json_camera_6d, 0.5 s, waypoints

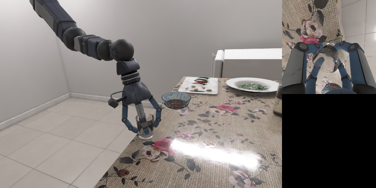R 14 106 561, 28 95 16, -4 -16 99, 49, tips 0 -34 146, 32 0 147, 0 32 146, -32 0 146. Camera 334, -7 -93 -35
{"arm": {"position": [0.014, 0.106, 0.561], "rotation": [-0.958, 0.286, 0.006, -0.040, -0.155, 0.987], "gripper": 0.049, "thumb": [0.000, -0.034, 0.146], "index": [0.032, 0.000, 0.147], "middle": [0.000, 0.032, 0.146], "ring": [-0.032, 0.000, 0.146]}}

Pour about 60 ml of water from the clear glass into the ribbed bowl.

{"arm": {"position": [0.014, 0.106, 0.561], "rotation": [-0.959, 0.283, 0.008, -0.038, -0.157, 0.987], "gripper": 0.035, "thumb": [0.000, -0.033, 0.146], "index": [0.031, 0.000, 0.147], "middle": [0.000, 0.031, 0.146], "ring": [-0.031, 0.000, 0.146]}}
